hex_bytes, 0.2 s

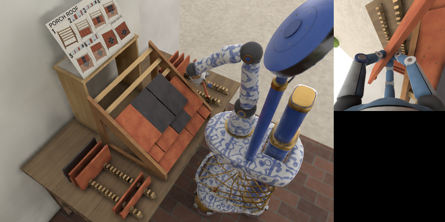R 182 1198 1222, 24 79 56, -93 36 -11, 4, tips 0 -16 146, 4 5 146, -5 5 145. Base. Camera 2173, -1 78 63, 100 1 0

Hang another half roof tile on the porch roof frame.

7998FC6F28346D56C2C10800800800800800800800800800800800800
